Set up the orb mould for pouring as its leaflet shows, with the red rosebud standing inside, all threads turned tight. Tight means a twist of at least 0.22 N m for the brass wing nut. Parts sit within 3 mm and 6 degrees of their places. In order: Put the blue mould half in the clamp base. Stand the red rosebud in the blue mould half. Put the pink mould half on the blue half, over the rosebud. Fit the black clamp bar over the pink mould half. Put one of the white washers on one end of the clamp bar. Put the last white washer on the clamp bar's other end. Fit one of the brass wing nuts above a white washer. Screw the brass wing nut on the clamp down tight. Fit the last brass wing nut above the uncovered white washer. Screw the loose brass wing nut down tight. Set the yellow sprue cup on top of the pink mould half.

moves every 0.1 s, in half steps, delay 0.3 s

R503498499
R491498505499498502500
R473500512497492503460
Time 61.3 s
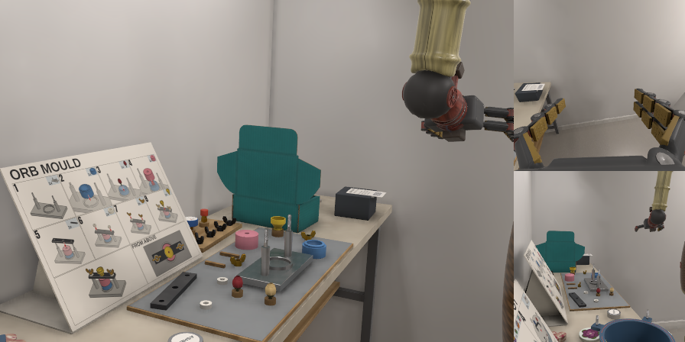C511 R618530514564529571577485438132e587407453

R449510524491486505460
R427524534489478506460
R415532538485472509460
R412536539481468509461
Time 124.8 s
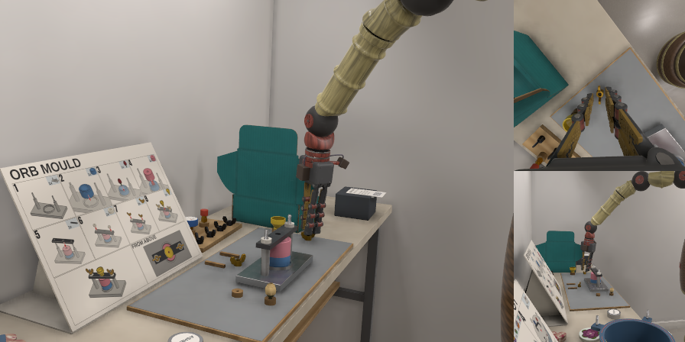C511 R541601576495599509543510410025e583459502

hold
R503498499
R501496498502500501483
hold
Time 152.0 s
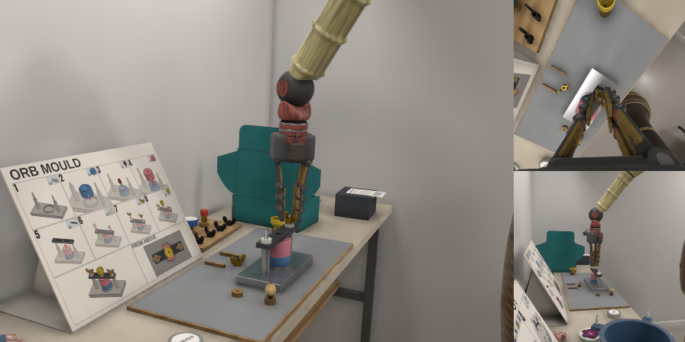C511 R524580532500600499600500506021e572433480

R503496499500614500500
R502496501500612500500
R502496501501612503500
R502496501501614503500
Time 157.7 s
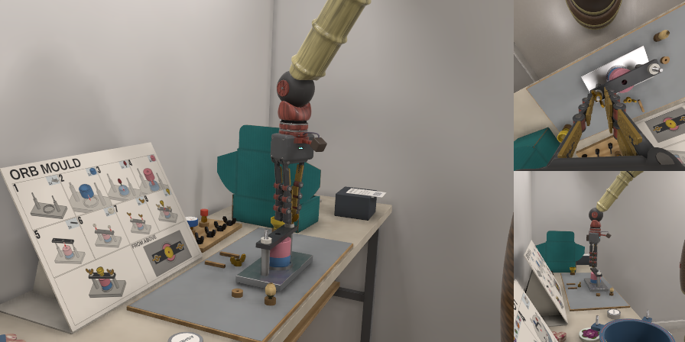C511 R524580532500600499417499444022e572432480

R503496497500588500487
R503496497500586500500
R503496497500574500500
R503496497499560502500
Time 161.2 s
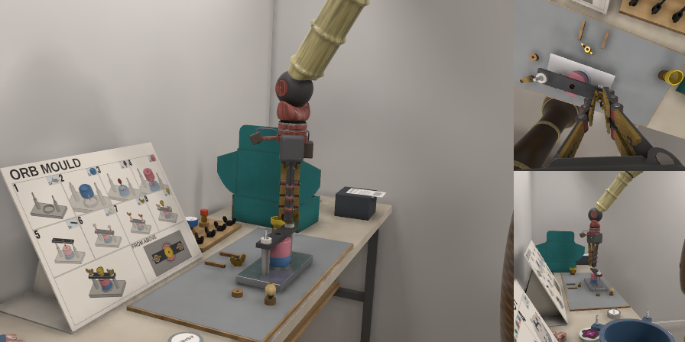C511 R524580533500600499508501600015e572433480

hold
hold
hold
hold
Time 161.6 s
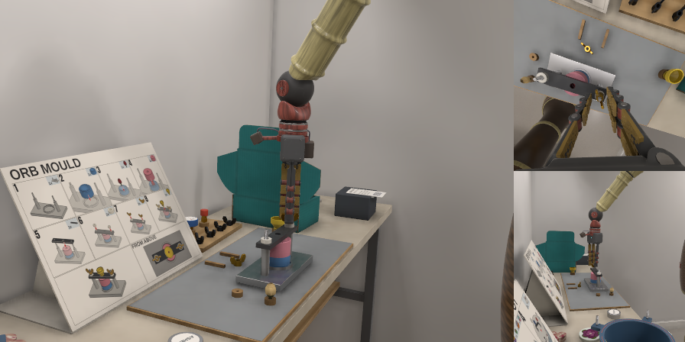C511 R524580532500600499508501600036e572433480

R503476499502498501500
R501460498502494501500
R486456496500488500500
R472474490498480499497
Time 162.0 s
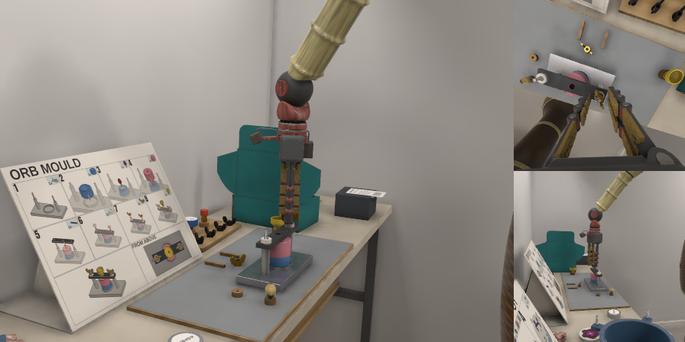C511 R524580533501600499508501600036e572433480

R455496489500472500500
R446518488500466500500
R446528488500462500500
R451528488501462503500
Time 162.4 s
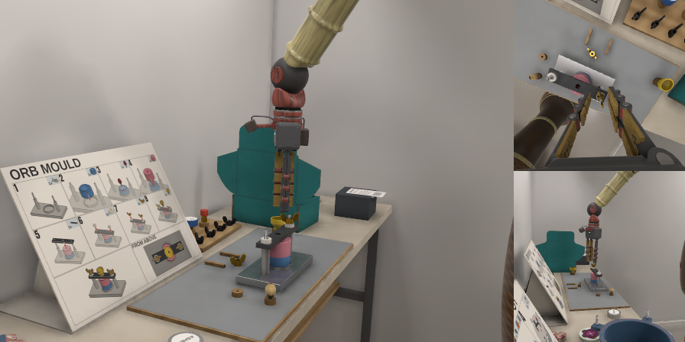C511 R520573532500600499497501600036e572429478

R457530488501462503500
R461534490501462503500
R461540490502462501500
R463544491502462501500
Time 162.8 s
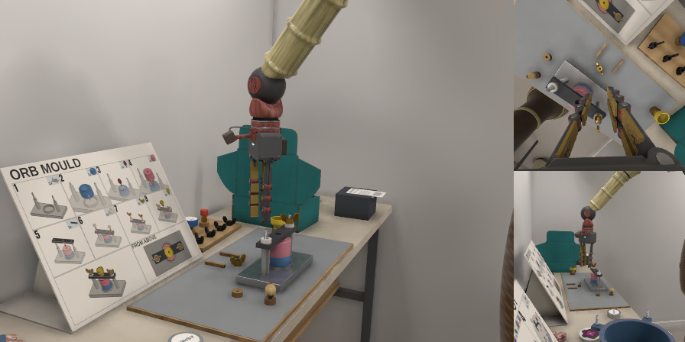C511 R508580529500600500470501596033e565437477

R469548491501466503500
R478548495499472502500
R491540496499482502500
R498528499501490503500
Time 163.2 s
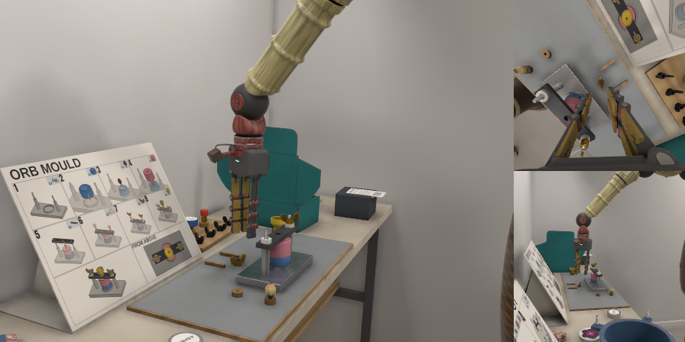C511 R499589527500600500445500583033e558446477

R503512499
hold
hold
R503496499500500500500
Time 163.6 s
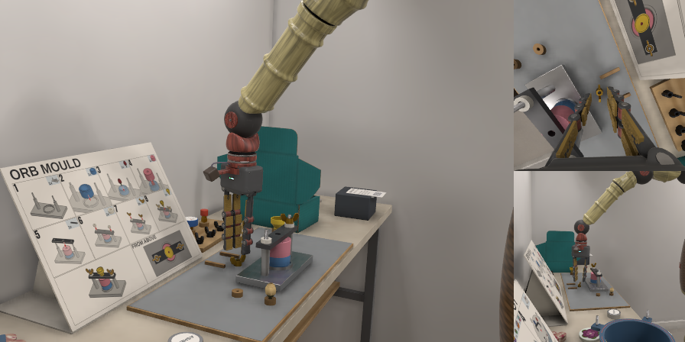C511 R497598527500600500435500576033e556455478

R503500499
R503508499
R503518499501502498500
R504526500
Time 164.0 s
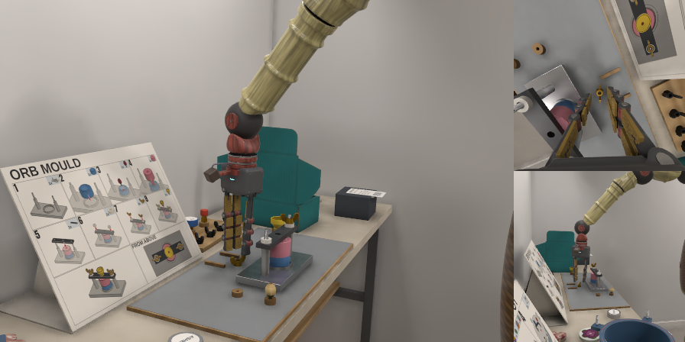C511 R497598527500600500435500576033e556455478

R503526499
R502518501
R503510499
R505504498
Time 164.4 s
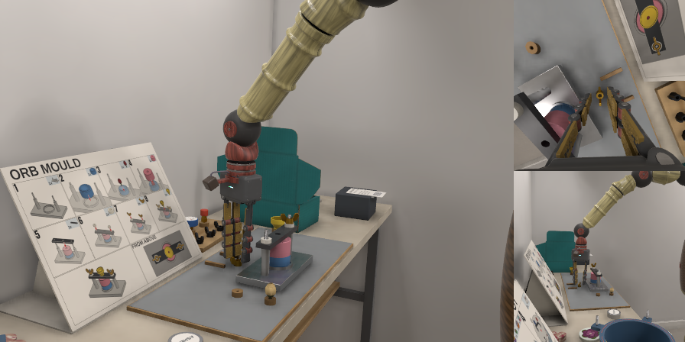C511 R497603527501600500436500577033e555459478

hold
hold
R503496499500500500475
hold
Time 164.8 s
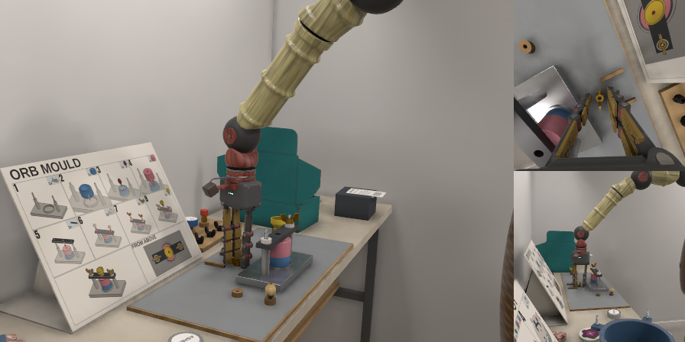C511 R497606527501600500436500577033e554462478

hold
hold
hold
hold
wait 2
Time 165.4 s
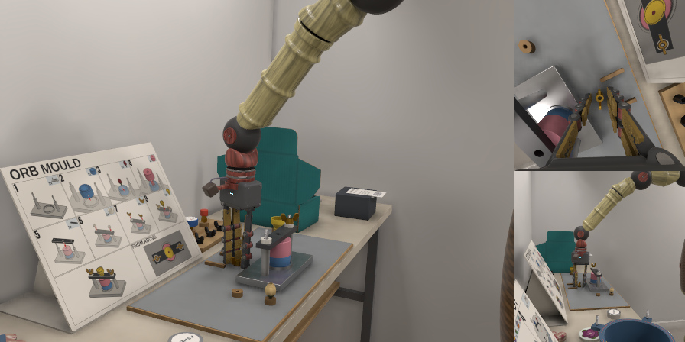C511 R497606527501600500436500577028e554462478

hold
hold
hold
hold
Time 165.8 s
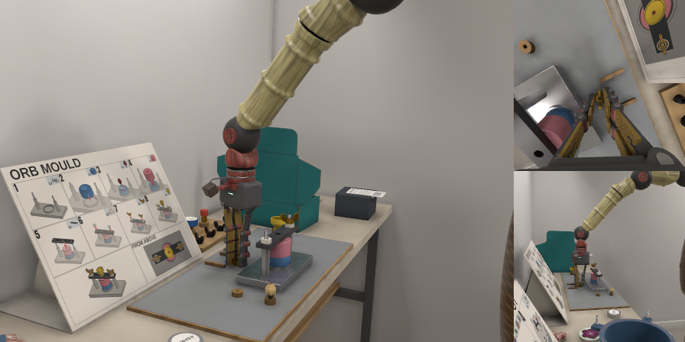C511 R497606527501600500436500577016e554462478

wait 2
R503478499
R505458498
R507432494
R513416486
R517406475497498501500
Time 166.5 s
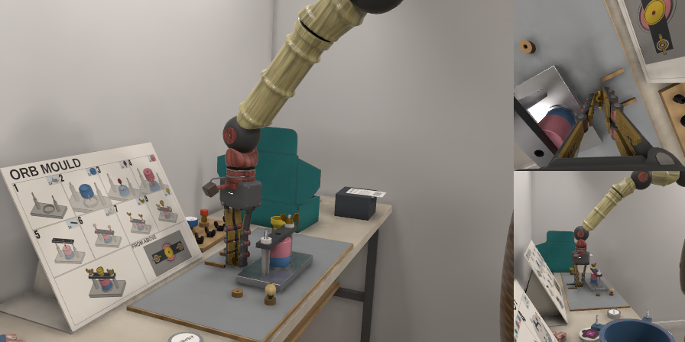C511 R497605527501600500436500577016e554461478

R525408463
R532418451498498499500
R537428439
R542444433498498499500
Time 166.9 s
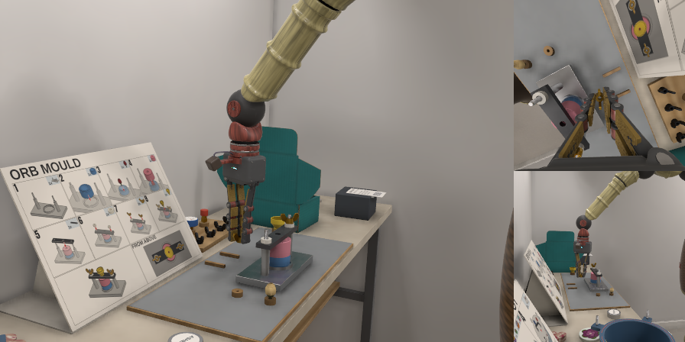C511 R498589524500600501436499576016e558446475

R541458435
R534480445
R526496459
R516510477
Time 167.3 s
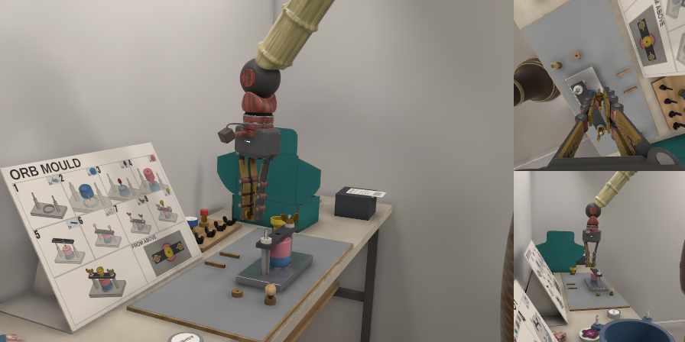C511 R505574513499600500435499576016e563428467

R508514491
R503510497
R503502499
hold
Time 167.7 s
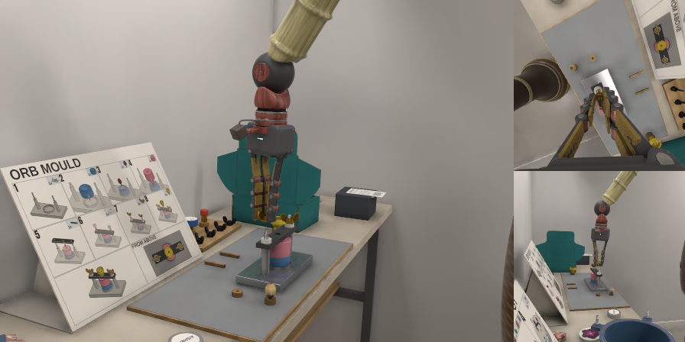C511 R511573503500600500434500575016e565424463

hold
hold
hold
R504500502
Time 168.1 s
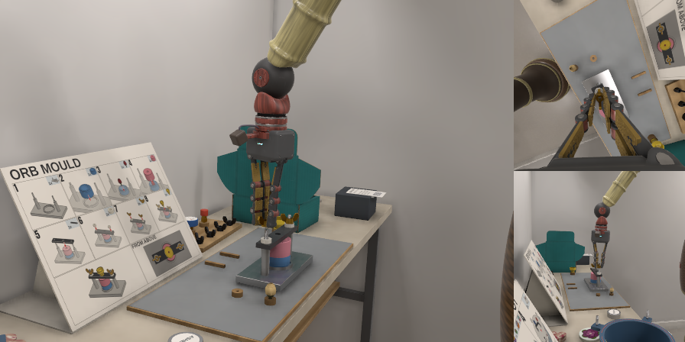C511 R511575503500600499434500575016e565424463

R504504502
R504506500502498501500
R504508500
R503508497
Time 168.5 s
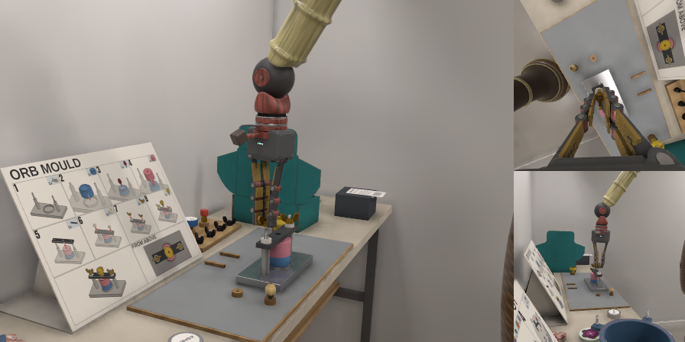C511 R511575503500600500434500575016e565424463

R503508499
R503508499
R503508499
R503508499
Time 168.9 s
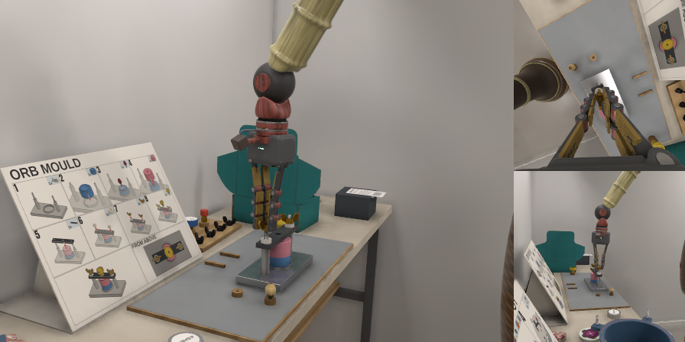C511 R511577503500600500434500575016e564425464

R503506499
R503502499
hold
hold
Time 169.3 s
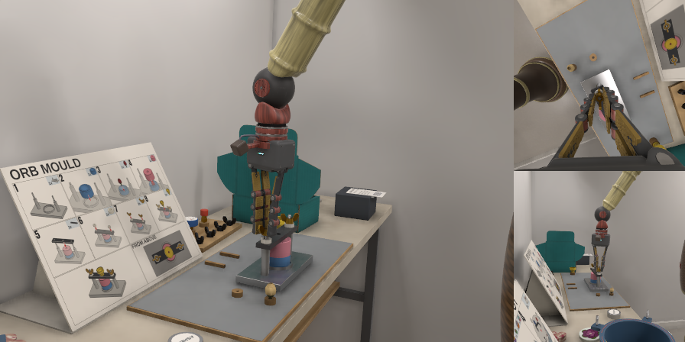C511 R511580503500600500434500575016e563427464

R502498501500524500500
R502498501500552500510
R502498501500576500505
R502498501499590502500
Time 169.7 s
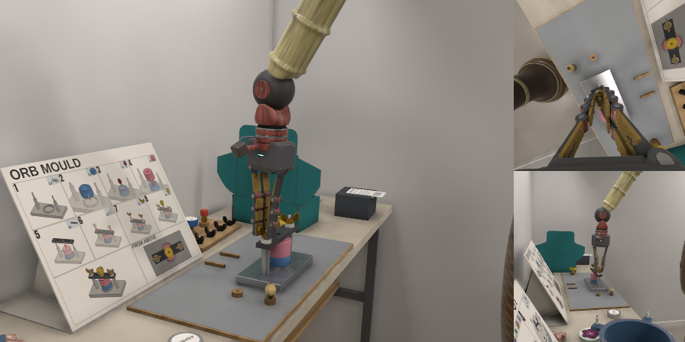C511 R511580503500600500434500575016e563428464

R504498502499598502500
R504498502500598500500
R503498499500584500500
R503496497500566500500
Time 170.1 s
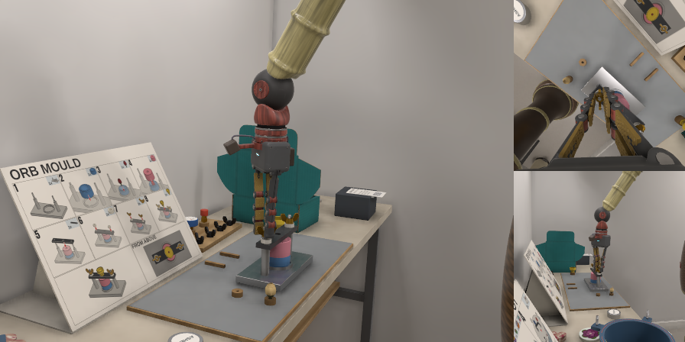C511 R511580503500600500485500599016e563428465

R503496497500538500500
hold
hold
hold
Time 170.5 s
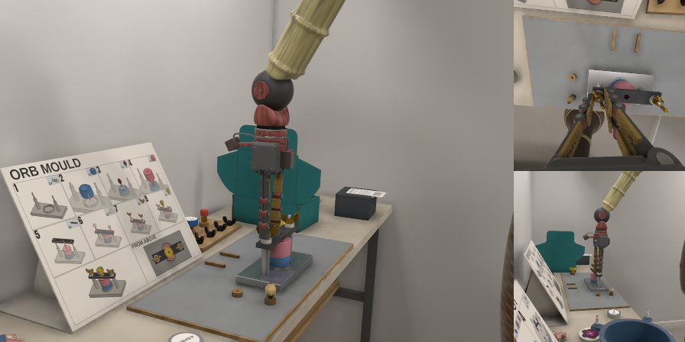C511 R511581504500600500537500593021e563428465

R503496499502472501529
R503496499502442501500
R503496499500414500500
R504496500500398500500
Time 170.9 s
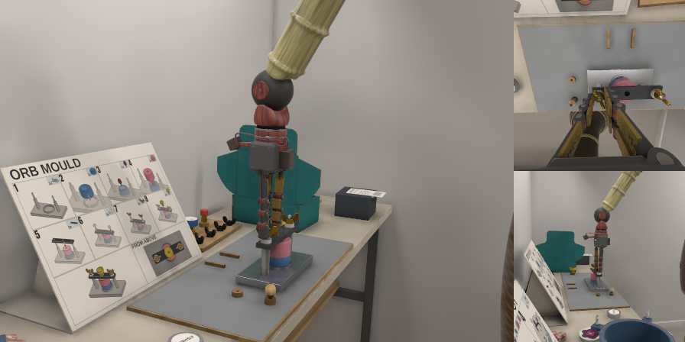C511 R511581503500600500542500591021e563428464

R504496502500390500500
R504496500500386500500
R503496499501386498500
R503496499501386498500
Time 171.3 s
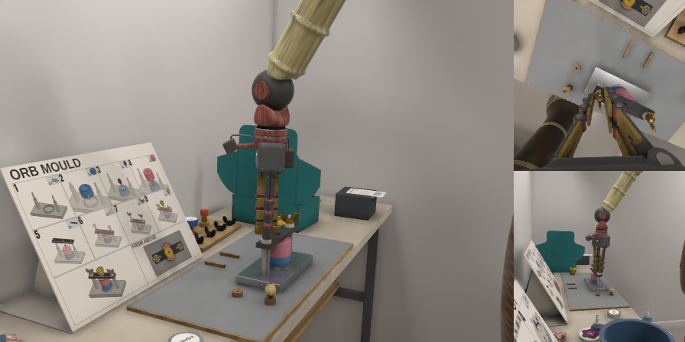C511 R511581503500600500477499597021e563428464

R503496499500386500500
R503496499500388500500
R504496500500388500500
R503496499501386498500
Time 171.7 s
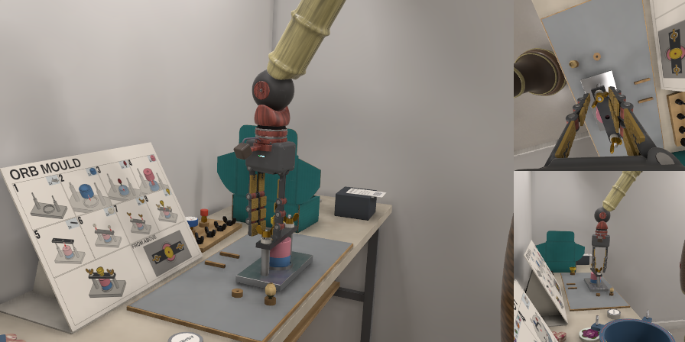C511 R511581503500600500418500558044e563428464

R502496501501386498500
R502496501500388500500
R503498499500388500500
R504498500500386500500
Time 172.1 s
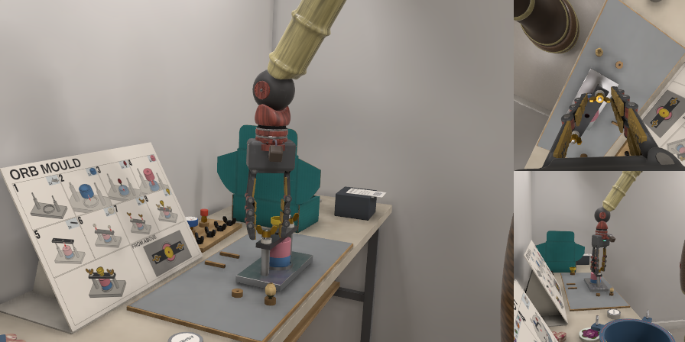C511 R511581503500600500402500479050e563428464

R503496499500386500500
R503496499502388501500
R503496499503388499500
R503496499501386498500
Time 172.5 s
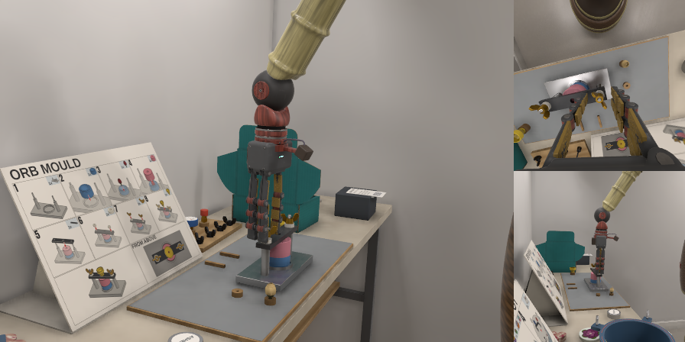C511 R511581503500600500449500414050e563428465

R503496499500386500500
R504496500500388500500
R504496500500388500500
R502496501500386500500
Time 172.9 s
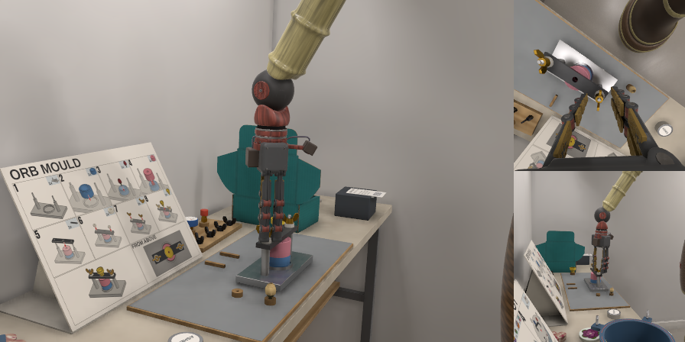C511 R511581503500600500529500404050e563428464

R503496499502386501500
R503496499502388501500
R503496499501388498500
R503496499501390498471
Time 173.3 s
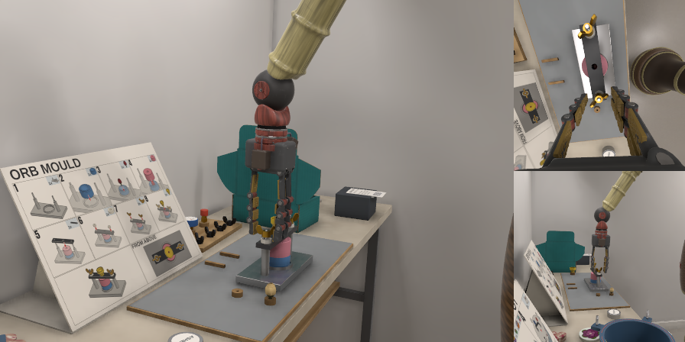C511 R511581503500600500590500456050e563428465

R503496499500404500500
R503496499500426500500
R504496500500458500500
hold
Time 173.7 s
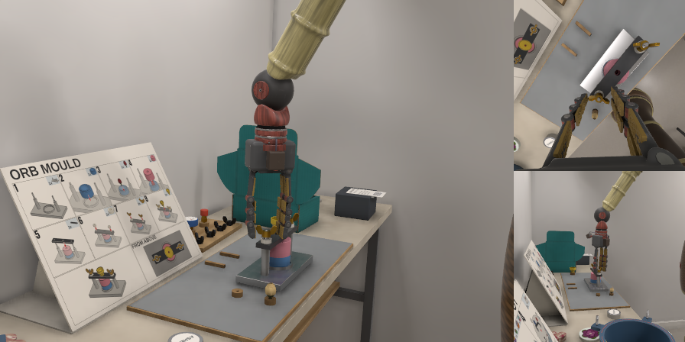C511 R511581503500600500590500544050e563428464

hold
hold
R498496499
hold
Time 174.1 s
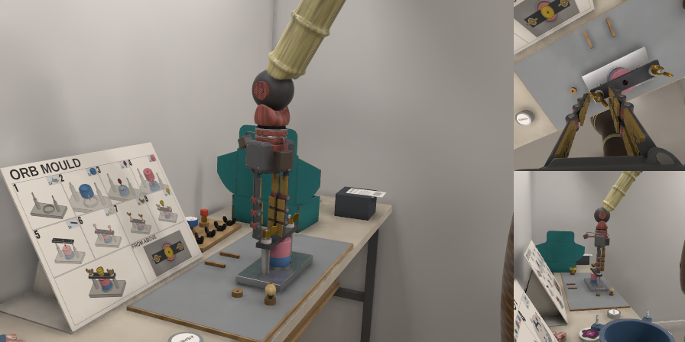C511 R511581503500600500575500566032e563428464

hold
hold
hold
R503496499501528503500
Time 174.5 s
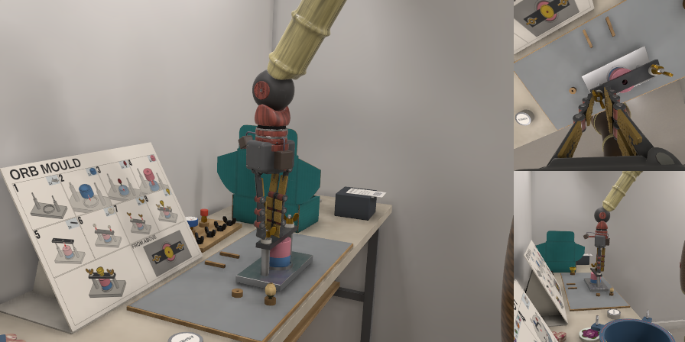C511 R511581503500600500576500566022e563428464

R503496499501558503500
R503496499500586500500
R503496499498604499500
R501496498499612502500
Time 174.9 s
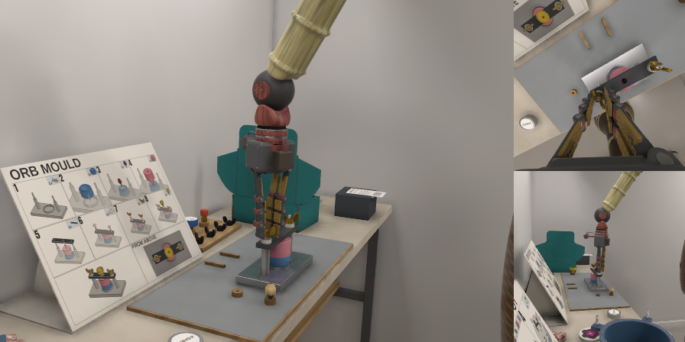C511 R511581503500600500583500555021e563428464

R502496501499612502500
R502496501499614502500
R502496501500614500500
R502496501500614500500
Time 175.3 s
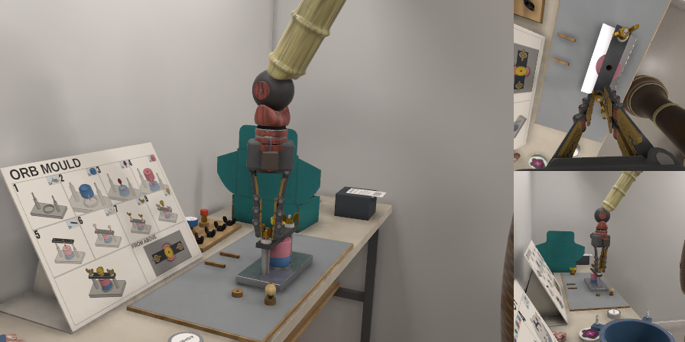C511 R511581503500600500597500474021e563428464

R502496501499614502500
R502496501501614503500
R504496502500612500500
R504496502500612500500
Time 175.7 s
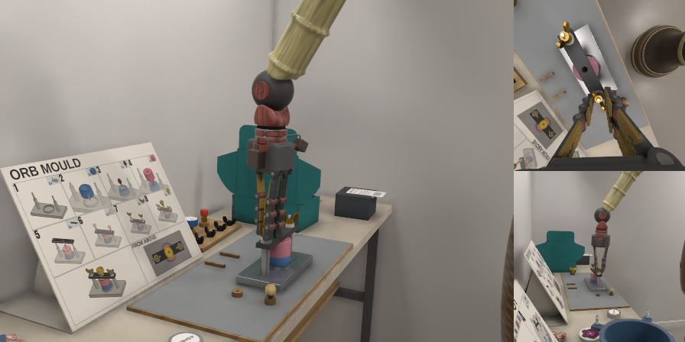C511 R511581503500600500555500417022e563428464

R503496503499614502500
R504496502499614502500
R504496500499614502500
R504496500500614500500
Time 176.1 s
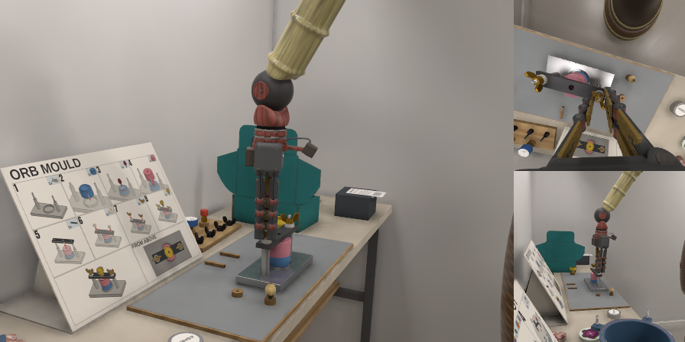C511 R511581503500600500467500406022e563428464

R504496500500614500500
R504496500499612502500
R504496500499612502500
R506496501499614502500
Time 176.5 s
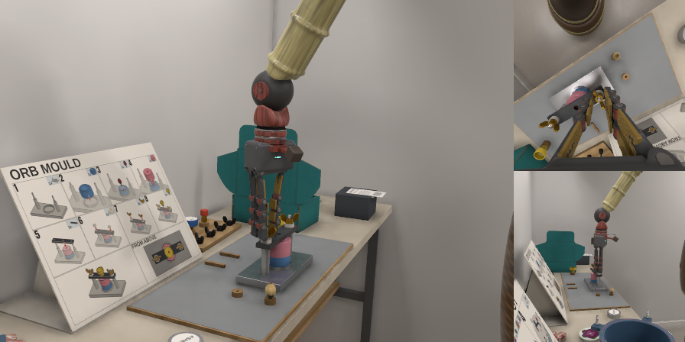C511 R511581503500600500412500452021e563428464

R504496500500614500500
R505496498500614500500
R503496499499614502500
R503496497499614502500
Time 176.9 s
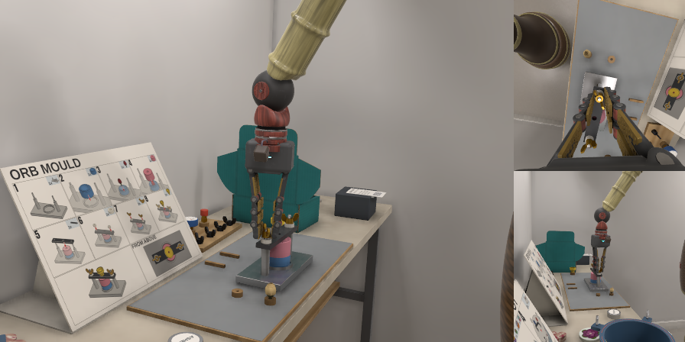C511 R511581504500600500409500541021e563428464

R503496497499612502500
R503496497500612500500
R503496499500610500500
R503496499499596502500
